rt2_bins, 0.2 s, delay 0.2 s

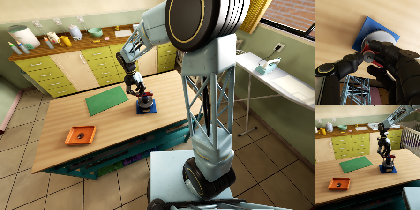R 592 329 192, 4 -5 -100, 51 -86 6, 21, tips 0 -20 175, 30 11 176, 0 24 179, -30 10 176. Camera 14 201 784, 61 -2 -79, -4 -100 0

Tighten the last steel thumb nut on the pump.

0 128 128 128 128 128 128 245 128 127 128 128 129 128 128 129 128 128 129 128
